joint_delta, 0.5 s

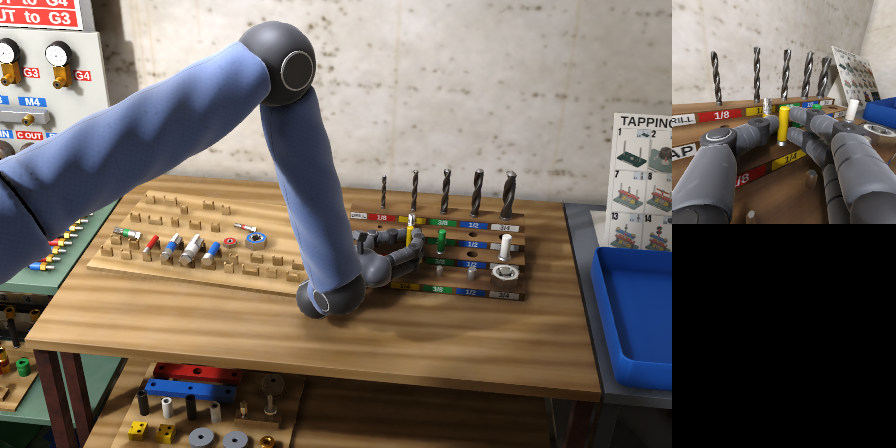R joints -3 108 -94 101 55 -81 -139, 126 -1147 67, 11 -99 2, -99 -11 2, 8, tips 0 -17 176, 15 15 178, -15 14 178. Torso joints 663. Base. Camera -827 -118 967, 64 -56 -53, -66 -76 1

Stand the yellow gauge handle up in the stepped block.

R500498499498499500501492t500505498i500497499m500497499 B500500500
